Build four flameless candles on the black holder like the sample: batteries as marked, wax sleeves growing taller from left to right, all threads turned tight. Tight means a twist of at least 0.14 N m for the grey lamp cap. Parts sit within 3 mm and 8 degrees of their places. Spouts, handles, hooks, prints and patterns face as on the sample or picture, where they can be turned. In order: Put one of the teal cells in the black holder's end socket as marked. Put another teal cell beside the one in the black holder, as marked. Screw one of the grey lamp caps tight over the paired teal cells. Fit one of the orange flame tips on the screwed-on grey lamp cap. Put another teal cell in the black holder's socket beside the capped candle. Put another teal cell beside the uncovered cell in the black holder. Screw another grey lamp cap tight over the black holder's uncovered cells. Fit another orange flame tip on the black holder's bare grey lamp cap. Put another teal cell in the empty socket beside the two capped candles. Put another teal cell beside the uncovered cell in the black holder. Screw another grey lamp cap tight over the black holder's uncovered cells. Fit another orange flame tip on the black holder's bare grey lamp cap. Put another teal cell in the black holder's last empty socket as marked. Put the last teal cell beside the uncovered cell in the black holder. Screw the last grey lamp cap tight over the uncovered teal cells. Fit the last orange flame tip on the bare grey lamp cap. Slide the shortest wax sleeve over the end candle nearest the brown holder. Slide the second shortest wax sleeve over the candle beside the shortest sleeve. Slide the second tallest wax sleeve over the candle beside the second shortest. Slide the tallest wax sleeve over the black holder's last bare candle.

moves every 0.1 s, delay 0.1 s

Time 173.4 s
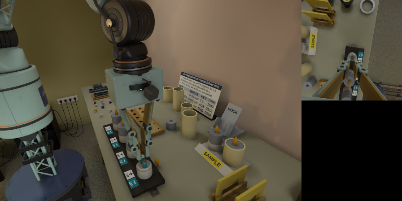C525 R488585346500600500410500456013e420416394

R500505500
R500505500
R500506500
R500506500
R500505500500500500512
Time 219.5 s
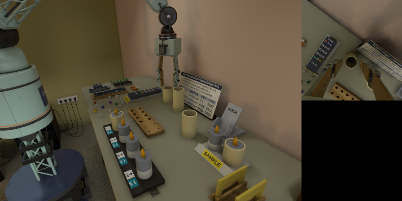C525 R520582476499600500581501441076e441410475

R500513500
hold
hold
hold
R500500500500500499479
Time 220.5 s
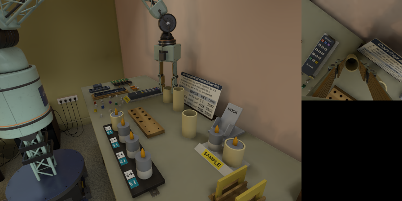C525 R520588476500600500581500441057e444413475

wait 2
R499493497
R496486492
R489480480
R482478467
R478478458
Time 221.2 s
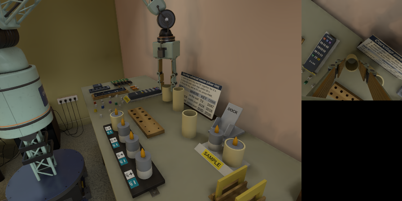C525 R517583472500600500581500442057e440408472

R476479456
R476481455
R475481455
R475481455
R476481455
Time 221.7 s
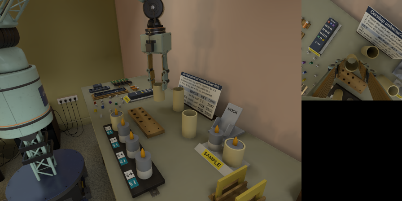C525 R504572448501600501581499441057e429395457

R476481454
R476481454
R475481455
R476481455
R476481454
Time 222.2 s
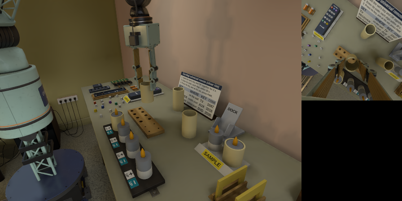C525 R490561424501600501581499442057e416386443

R475482454
R475483454
R476487454
R476501455
R478515459
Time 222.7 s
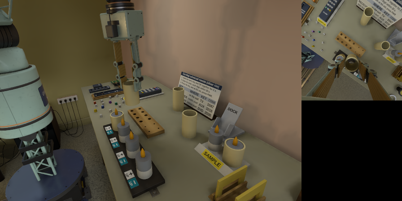C525 R476552399501600501581500442057e404379430

R485527472
R492532485
R498528495
R499517498
R500507500
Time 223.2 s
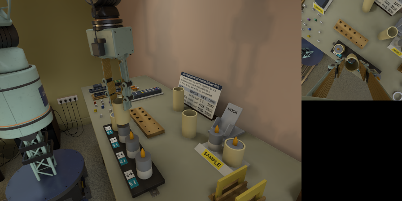C525 R469565386500600501581500441057e406385419

hold
hold
hold
R500502500
R499505500
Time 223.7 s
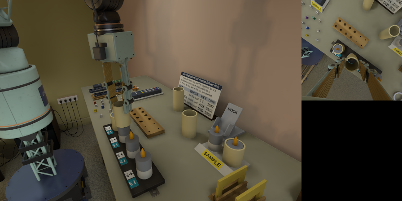C525 R468566386500600500581500441057e407386419

R499510500
R500514500
R501520500
R500524500
R499526500
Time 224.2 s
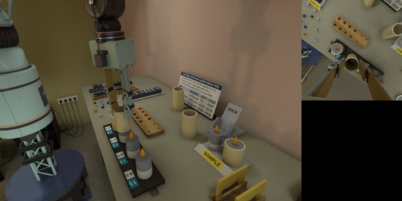C525 R468572386500600500581500441057e411390417

R500525500
R500519500
R500511500
R500504500
hold
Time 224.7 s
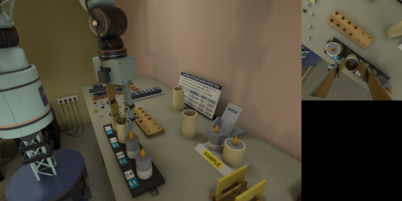C525 R468584386500600500581500441057e417397414

hold
R500501500500500500513
hold
hold
hold
hold
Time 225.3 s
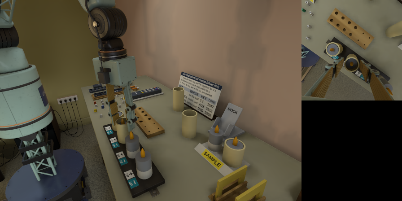C525 R468585386500600500581500441070e417398414

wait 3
R500492500
R500483500500500500506
R502468501
R507459501
R519458503
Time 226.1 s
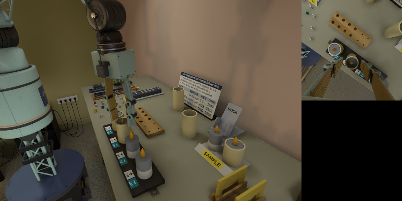C525 R469577386500600500581500441076e413393416

R533466504
R544481506
R550494507
R554504507
R553509507
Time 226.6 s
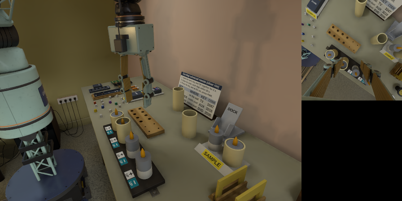C525 R484562388500600500581500441076e415391423

R553510507
R554511507
R554511508
R552512507
R545512506
